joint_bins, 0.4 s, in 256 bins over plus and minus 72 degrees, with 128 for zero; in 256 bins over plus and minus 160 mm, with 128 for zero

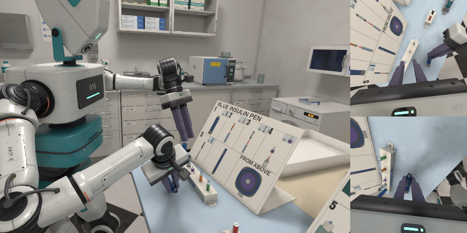R joints 47 47 -44 108 -97 81 99, 464 -137 53, 10 51 -85, -78 -49 -39, 19. L joints 85 16 -67 98 71 -97 46, 501 -14 183, 33 -19 -92, -51 -86 0, 30. Torso joints 354. Base. Camera 521 -762 489, -9 95 -30, 99 10 4

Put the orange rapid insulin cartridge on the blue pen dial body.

122 131 131 132 131 119 98 0 128 126 127 123 126 130 126 60 128 128 128 128
